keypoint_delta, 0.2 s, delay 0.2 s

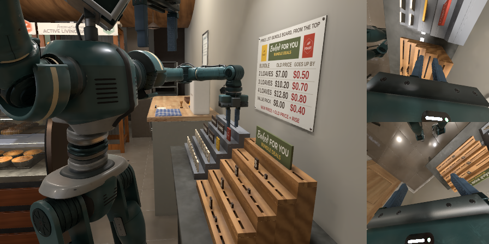R -52 -55 532, 0 100 0, 42 0 91, 110. L 203 221 962, 1 100 0, 100 -1 9, 22. Base. Camera 1288, 0 22 98, 100 0 0

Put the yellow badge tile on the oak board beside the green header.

R500500500500500499500500499 L468544577500501500500501500
